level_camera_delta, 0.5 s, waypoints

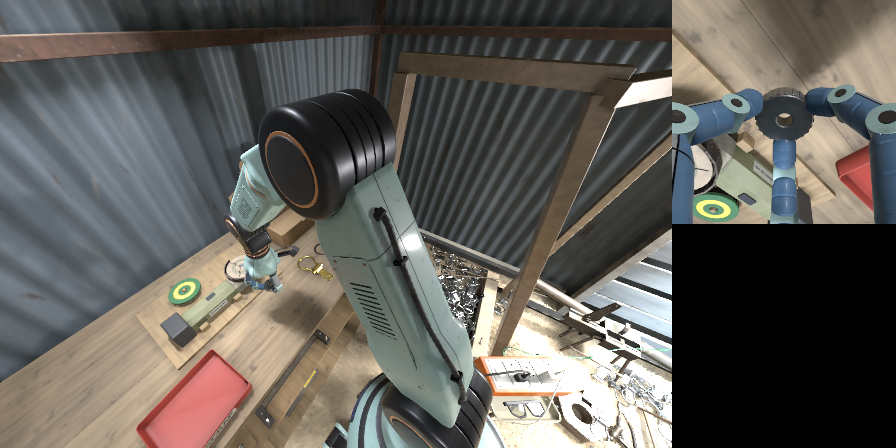R -198 584 378, 0 100 0, -20 0 -98, 33, tips 0 -24 146, 22 12 146, -21 12 146. Base. Camera 720, 0 67 74, 100 0 0

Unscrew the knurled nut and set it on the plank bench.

R520592484499548499485t500511495i486492494m511493495
